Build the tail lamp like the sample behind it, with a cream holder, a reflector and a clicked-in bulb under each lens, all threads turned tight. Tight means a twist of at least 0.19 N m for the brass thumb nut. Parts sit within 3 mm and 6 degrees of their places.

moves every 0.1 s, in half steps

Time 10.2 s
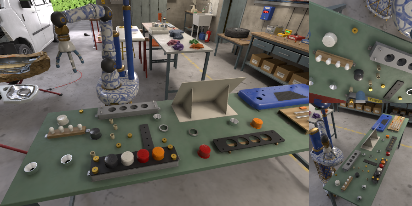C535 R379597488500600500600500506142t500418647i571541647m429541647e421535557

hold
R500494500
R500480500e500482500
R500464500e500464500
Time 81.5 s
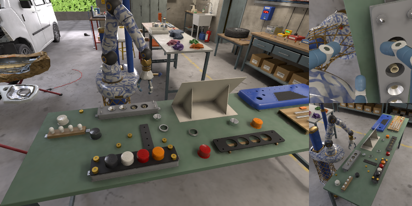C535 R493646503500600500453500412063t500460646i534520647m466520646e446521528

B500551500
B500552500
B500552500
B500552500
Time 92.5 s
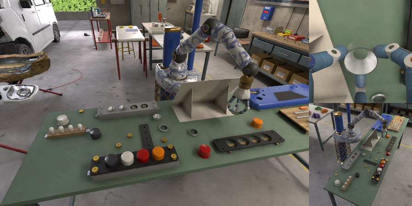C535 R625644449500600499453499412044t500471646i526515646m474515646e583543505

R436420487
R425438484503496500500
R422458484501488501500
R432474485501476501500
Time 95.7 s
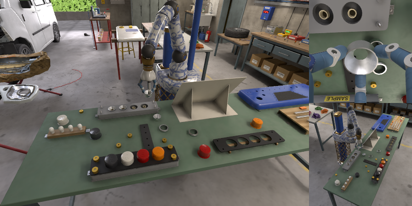C535 R494633472500600499594500467044t500471646i526515646m474515646e527524531

R461550563
R469568554503498500500
R480578534
R490568515
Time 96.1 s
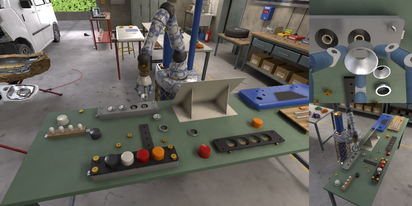C535 R488648482500600501595500469044t500471646i526515646m474515646e521527531

R497546508
R500522503499500501500
hold
hold
hold
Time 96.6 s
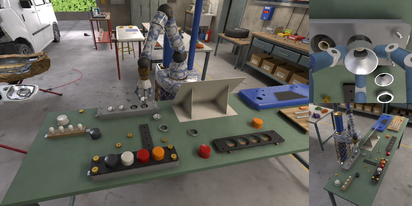C535 R488652483500600500595500469044t500471646i526515646m474515646e518529528

R500512497
R497526494
R497534494
R499532496i488492496m514494495
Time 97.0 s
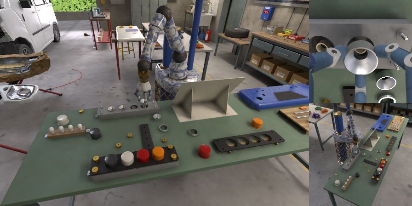C535 R487656482500600500595500469044t500471646i526515646m474515646e515531526

R500526497
R501518499
R500516500
R500514500t500509497i486493495m513492495
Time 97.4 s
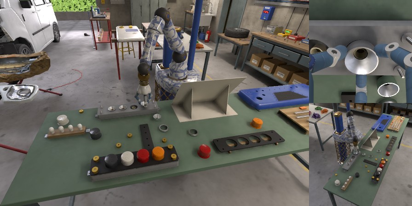C535 R487661482500600500595500469044t500471646i527514646m475516646e513533523

R500508500
hold
hold
R500500500t500507498i489495497m510494497
Rt500502499i496498499m503498499
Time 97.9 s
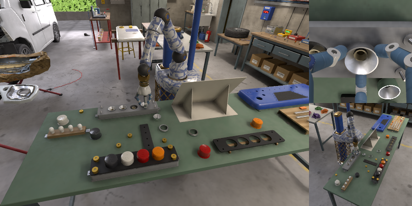C535 R487662482500600500595500469044t500470646i527515647m474516646e513534523

Rt500499500i501500500m499500500
Rt500499500i501501500m499501500
Rt500499500i502501500m499501500
Rt500498500i502501500m499501500
Rt500495500i505503500m496502500
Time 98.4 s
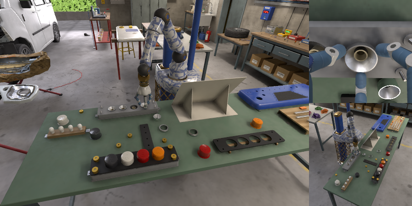C535 R487662482500600500595500469050t500467646i529516647m472517646e513534522

Rt500495500
hold
Ri502502500
Rm499500500
hold
Ri499500500
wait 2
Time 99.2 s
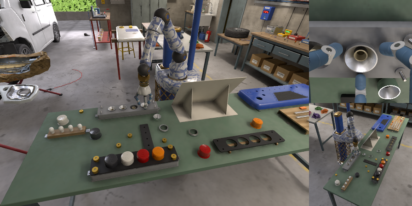C535 R487662482500600500595500469058t500463646i533519647m468519646e513534523

R500482500t500499500
R503464497t500497500i502501500m497501500
R519450482
R537448461m498501500
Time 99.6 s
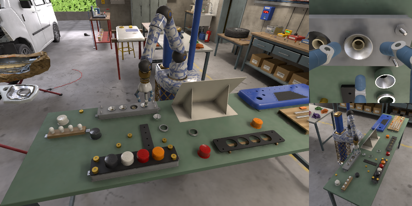C535 R490654479500600500595500469063t500461646i534520647m466519646e516531525

R557466438
R571488424
R573500420
R568502427
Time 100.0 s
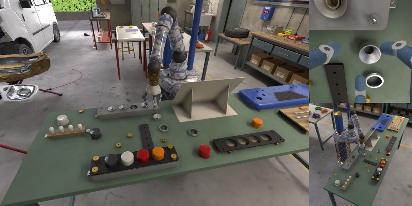C535 R504652463500600501595501469063t500460646i535520647m466520646e522531519

R548512449
R527520470499500499500
R510516487
hold
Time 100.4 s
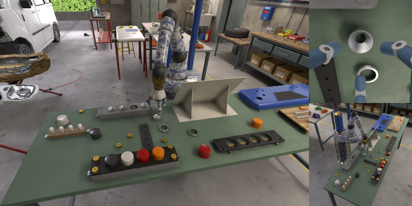C535 R509655458500600500595500469063t500460646i535520647m466520646e524534513

hold
hold
R500510500
R499524501
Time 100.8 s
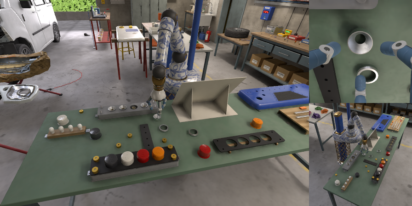C535 R509656458500600500595500469063t500460646i535520647m466520646e523534513

R500538503
R500546503
R500542503
R499536501
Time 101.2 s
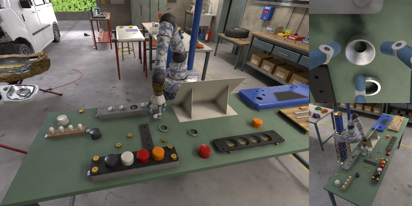C535 R509665458500600500595500469063t500460646i535520647m466520646e521538508

R500530500
R500524500
R500514500
hold
